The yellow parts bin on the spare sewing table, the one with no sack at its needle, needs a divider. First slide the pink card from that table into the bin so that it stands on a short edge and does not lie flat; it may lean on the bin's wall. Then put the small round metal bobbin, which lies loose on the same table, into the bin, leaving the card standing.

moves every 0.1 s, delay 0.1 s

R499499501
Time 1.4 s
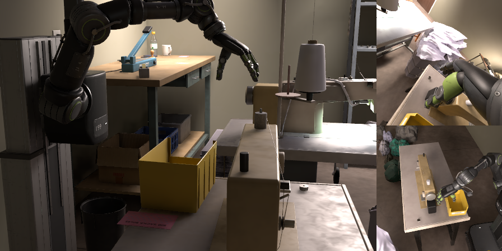C514 R534539573500600500597500477083t516498613i525600610m507602614r489602610l471598591e437502548

R494500497t500506500i500495502m500494500r500494501l501496502
R486500490t500512500i500490503m500488500r500489501l501492504
R473501479500499499500t500511500i500490503m500488500r500488501
R462501470499499498500t500510500i500490502m500488500r500488500l500493503e464502461
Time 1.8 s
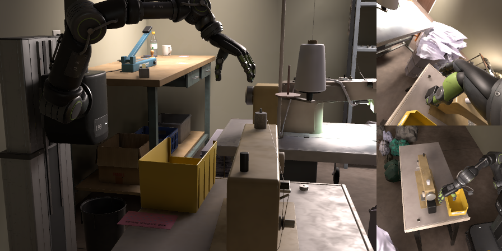C514 R531539570500600500597500477071t516506614i525593612m507594614r489593611l471592594e434501547

R455502466499499498500t500510500i500489502m500488500r500488500l500492503e462513448
R454503465500499498500t500510500i500490501m500488500r500489500l500492503e464524442
R454504464500498498500t500509500i500491501m500495500r500495500l501492502e466534444
R455504465499498498500t500507500i500498500m500496500r500497500l501497501e468543447
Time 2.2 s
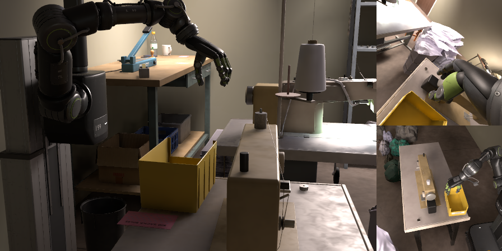C514 R514540557504600500598496479046t516518614i525581614m506579614r489579611l471583597e420505529

R455505465t500503500i500498500l500497501e473552452
R455505465499499499500t500503499e477560457
R454506465499499499500t501514496i499493500m500495499e479566464
R454506464499499499500t500501500i500499500m500499500e481566474
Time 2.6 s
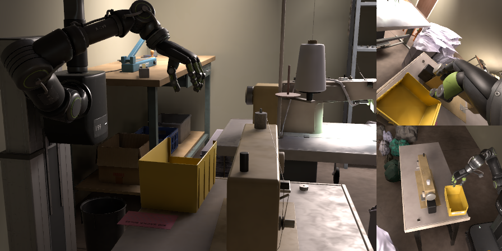C514 R497542543508600499598492481037t516524613i525578614m506577614r489577611l472579598e408524509

R460506468499499500500t500506499i500499500m500498500e484557484
R469504475t500494501i500502500m500502500e487542492
R480503484499500501500i500501500m500502500
Rt500495501
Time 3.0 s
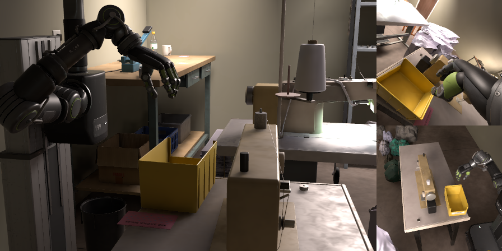C514 R483544532510600499598490482031t516528612i525576614m506575614r489577611l472579598e401547502

hold
hold
hold
R500499500500500500500
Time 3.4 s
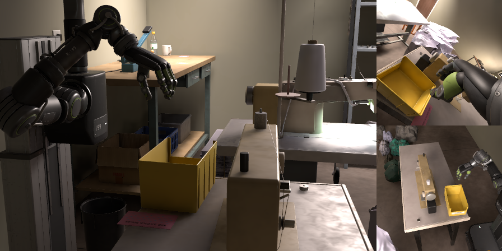C514 R481544531509600498598491482037t516523613i525576614m506577614r489577611l472579598e400550501

R504496499501498497500
R509493497502497492500
R516489495502495487500
R520487493503493483500
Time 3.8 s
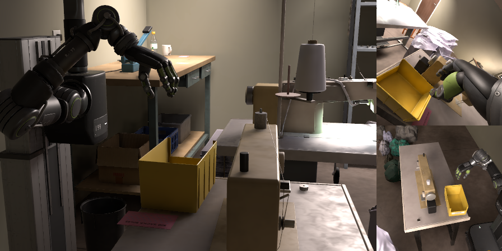C514 R483543530515599501598485485037t516523613i525577614m506577614r489577611l472579598e400551501

R522485491503493481500
R521486489502494480500e491516501
R520487488501495479500e487514503
R519488487500495479500
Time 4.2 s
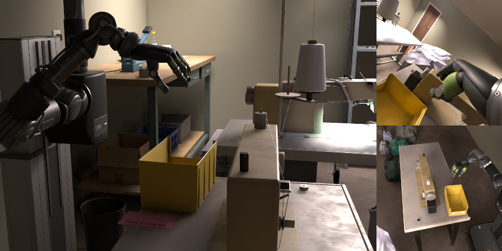C514 R492537526539592506592461493037t516523613i525577614m506577614r489577611l472579598e398557501

R517489486499496479500
R516492485498497479500
R515496485497498479500
R513499485497499478500
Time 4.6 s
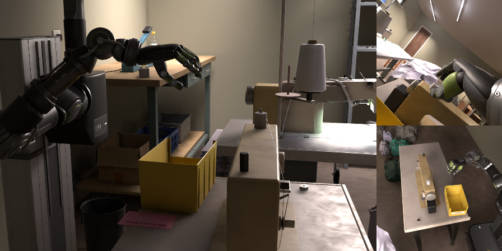C514 R500533520563578507578437498037t516523613i525577614m506577614r489577611l472579598e394563503

R511504486496500479500
R508508486495500479500
R505513486495501479500
R502517486495503480500
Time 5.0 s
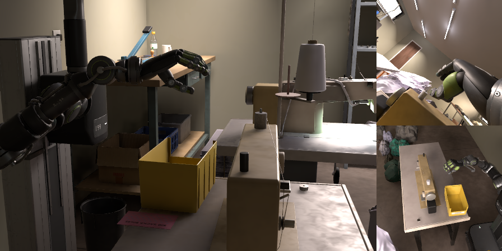C514 R504534514582557504557418503037t516523613i525577614m506577614r489577611l472579598e389572506

R498522487495504482500
R495525489496504483500e485526520
R491527488497505485500e491538526
R489528488498506488500e502553536
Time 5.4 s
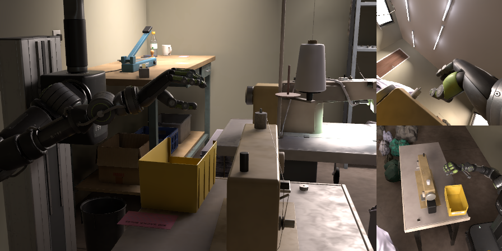C514 R503543508593535497535407506037t516523613i525577614m506577614r489577611l472579598e383582512

R488527491498505490500e511559544
R489526495498503491500e507544541
R489523496498503493500e493517526
R489521495499503496500e482498512
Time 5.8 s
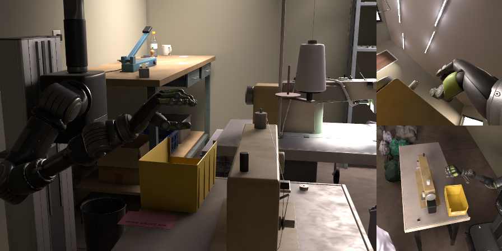C514 R498553504597522490523403506037t516523613i525577614m506577614r489577611l472579598e385601528

R489519495500503497500e479489505
R490517495500502497500e480487502
R490517495500503497500e482487502
R486523495500503496500e479485503
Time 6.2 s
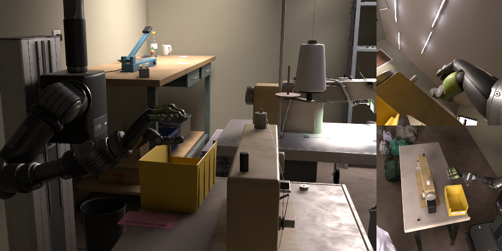C514 R494560502598517487518402505037t516523613i525577614m506577614r489577611l472579598e377599532

R477534494500504496500e473479506
R469543493501506496500e470474508
R464548493502506497500e472472508
R463547496502505497500e478473506
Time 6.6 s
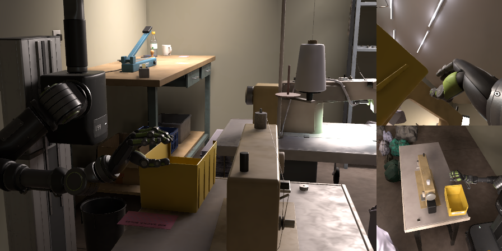C514 R486572500597513482514401503037t516523613i525577614m506577614r489577611l472579598e367592534

R462546500502503499500e482474504
R461544504e485476503
R459542507502500501500e487476502
R458540509502500501500e490476499
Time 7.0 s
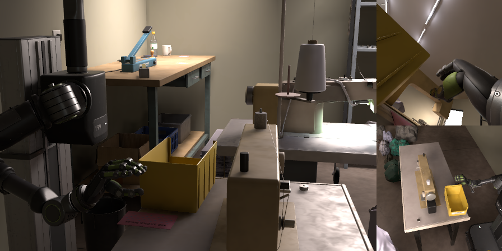C514 R468592499596512476512401500037t516523613i525577614m506577614r489577611l472579598e359582536

R457538512502499502500e493477497
R465536511501498500500e499491495
R480535507500498495500
R497532503499498491500
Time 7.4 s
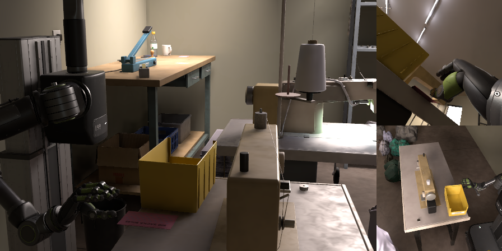C514 R453607502596513477513401497037t516523613i525577614m506577614r489577611l472579598e356574536

R508526501498498490500
R510516500498499492500
R507507501
R503502501
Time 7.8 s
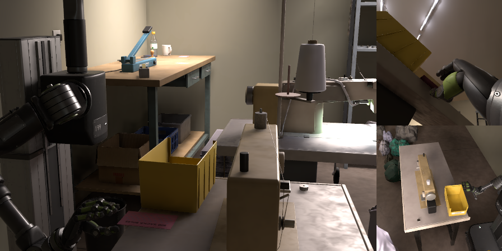C514 R454616502597500478500400500037t516523613i525577614m506577614r489577611l472579598e363586534

hold
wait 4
R501499501
hold
hold
